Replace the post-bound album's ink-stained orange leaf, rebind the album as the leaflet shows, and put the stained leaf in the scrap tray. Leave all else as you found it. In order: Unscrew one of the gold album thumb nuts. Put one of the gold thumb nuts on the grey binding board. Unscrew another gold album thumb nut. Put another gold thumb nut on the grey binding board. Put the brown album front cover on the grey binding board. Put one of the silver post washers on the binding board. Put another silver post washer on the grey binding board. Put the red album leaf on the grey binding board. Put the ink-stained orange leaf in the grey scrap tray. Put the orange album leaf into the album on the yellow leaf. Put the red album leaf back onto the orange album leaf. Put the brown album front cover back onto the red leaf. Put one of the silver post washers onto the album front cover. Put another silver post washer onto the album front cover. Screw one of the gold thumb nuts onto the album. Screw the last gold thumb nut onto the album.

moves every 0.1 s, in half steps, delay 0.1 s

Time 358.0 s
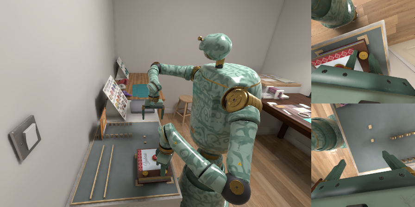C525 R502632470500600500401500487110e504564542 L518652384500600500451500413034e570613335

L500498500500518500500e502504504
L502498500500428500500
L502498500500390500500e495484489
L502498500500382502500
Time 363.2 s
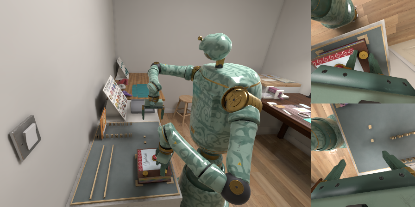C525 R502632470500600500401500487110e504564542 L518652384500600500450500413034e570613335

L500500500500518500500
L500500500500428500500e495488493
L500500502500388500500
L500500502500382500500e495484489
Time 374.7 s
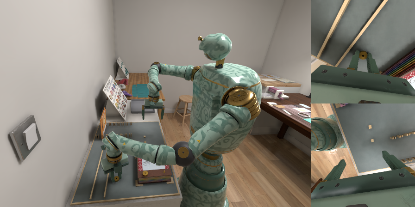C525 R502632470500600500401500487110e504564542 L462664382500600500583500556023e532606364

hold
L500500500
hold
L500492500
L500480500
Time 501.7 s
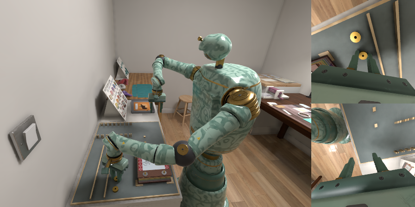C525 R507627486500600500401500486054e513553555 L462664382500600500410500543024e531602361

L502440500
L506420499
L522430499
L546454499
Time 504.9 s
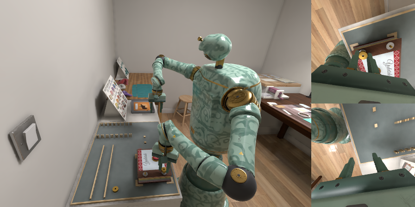C525 R507627486500600500401500486054e513553555 L517648383500600500407500536024e563595326

L502506502
L502508500
L500510500
L500510500
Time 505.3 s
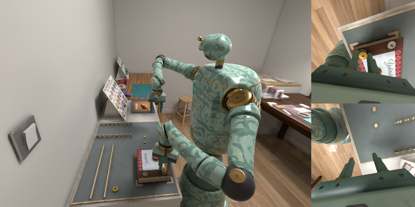C525 R507627486500600500401500486054e513553555 L518650384500600500407500536024e563596327

L500500500
L500496500
hold
hold
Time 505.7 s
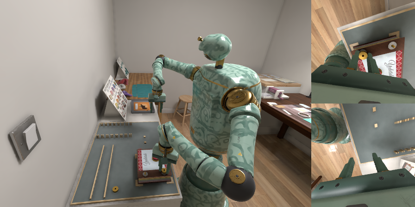C525 R507627486500600500401500486054e513553555 L518650384500600500407500536024e563596327

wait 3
L500500502
L500502502
L500504502
hold
L500502500
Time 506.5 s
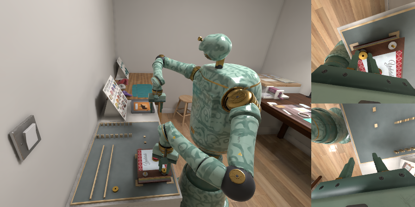C525 R508627486500600500401500486054e513553555 L518650384500600500407500536024e563596327

hold
hold
L500502500
hold
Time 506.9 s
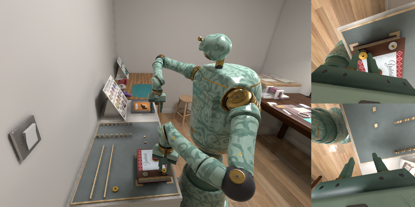C525 R508627486500600500401500486054e513553555 L518651384500600500407500536024e563597327

L500502502
L500502502
L500502500
L500502500
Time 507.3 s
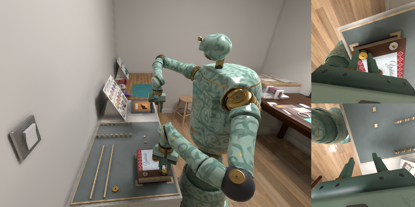C525 R508627486500600500401500486054e513553555 L518651384500600500407500536024e563597327

L500502502
L500502502
hold
L500504502
hold
L500502500
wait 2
L502502500
hold
L500504500
hold
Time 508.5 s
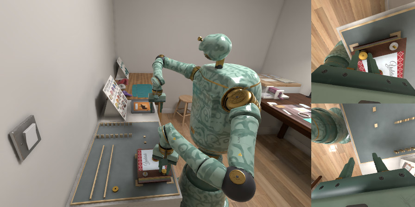C525 R508627486500600500401500486054e513553556 L518652384500600500407500536024e564597327

L502502502
L504502500
L502502498
L500502498
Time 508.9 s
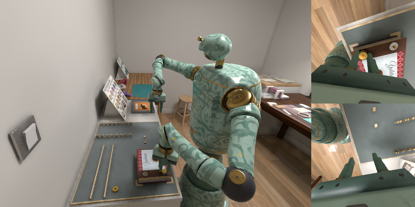C525 R507627486500600500401500486054e513553555 L518652384500600500407500536024e564597327

L500504498
hold
L498502500
hold
L498504502
hold
L500502504
hold
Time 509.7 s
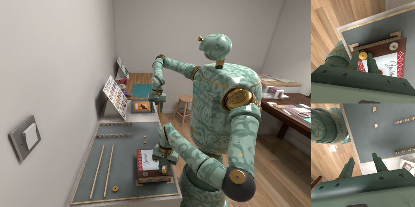C525 R508627486500600500401500486054e513553555 L518652384500600500407500536024e564597327

L502502504
hold
L504502504
L506502503
L506504501
hold
L506502499
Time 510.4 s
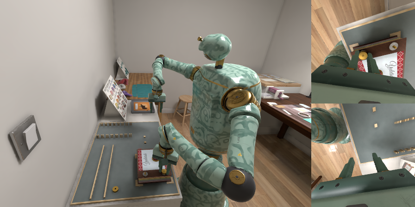C525 R507627486500600500401500486054e513553556 L518652384499600499407500536024e564597327

L506502497
L504504498
L502504496
L501504494
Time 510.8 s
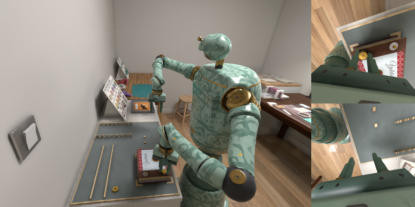C525 R507627486500600500401500486054e513553556 L518652384500600500407500536024e564597327

L499502494
L497504494
L496504496
L494504497
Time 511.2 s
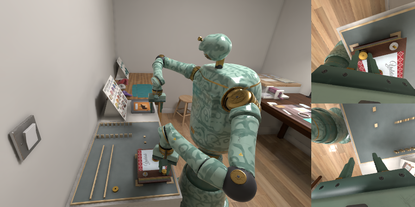C525 R508627486500600500401500486054e513553555 L518652384500600501407500536024e564597327

L494502499
L492502501
L494502501
L498502500
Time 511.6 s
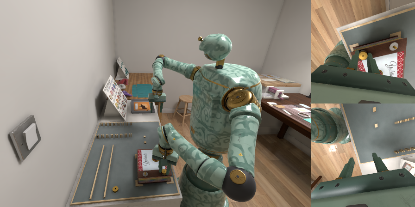C525 R508627486500600500401500486054e513553555 L518652384501600500407501536024e564597327

L500502500
L502502500
L504502500
hold
